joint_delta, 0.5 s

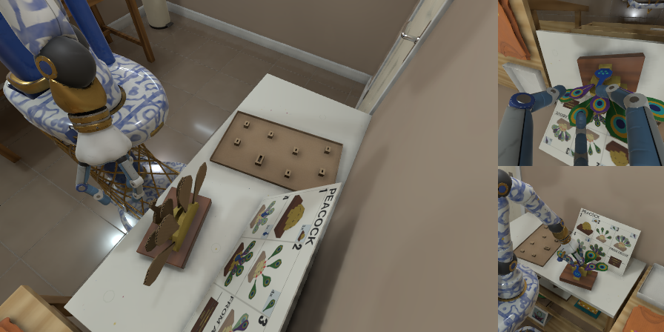R joints -5 0 -27 144 -44 17 -46, 368 -185 216, 29 -34 -90, 48 86 -17, 52, tips 0 -35 146, 29 17 147, -29 17 147. Torso joints 563. Base. Camera 682 -246 669, -22 47 -85, 87 48 4

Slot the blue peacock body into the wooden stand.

R513427387455623489242504t500499500i502501500m498501500 B500500500
